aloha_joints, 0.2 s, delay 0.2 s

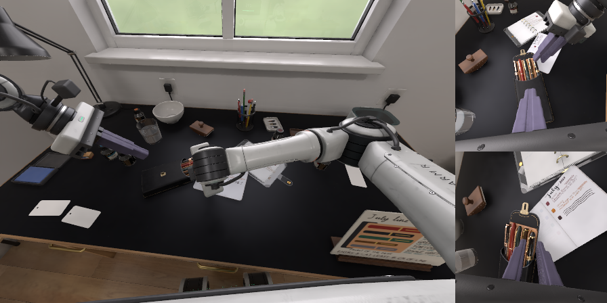R joints 77 12 -94 111 -138 84 173, 454 59 44, 53 18 -83, -79 -27 -55, 22. L joints 68 70 -59 109 -72 74 -40, 454 223 153, 15 -56 -82, -97 -25 0, 0. Torso joints 267. Base. Camera 149 -5 484, 67 -4 -74, -7 -100 0
[1.179, 1.217, -1.029, 1.898, -1.257, 1.291, -0.694, 0.00, 1.341, 0.206, -1.632, 1.935, -2.403, 1.469, 3.017, 0.17, 0.267, 0.000, 0.000, 0.000]

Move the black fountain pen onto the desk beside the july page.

[1.181, 1.217, -1.027, 1.898, -1.256, 1.293, -0.692, 0.00, 1.258, 0.195, -1.601, 1.878, -2.476, 1.464, 2.957, 0.17, 0.266, 0.000, 0.000, 0.000]
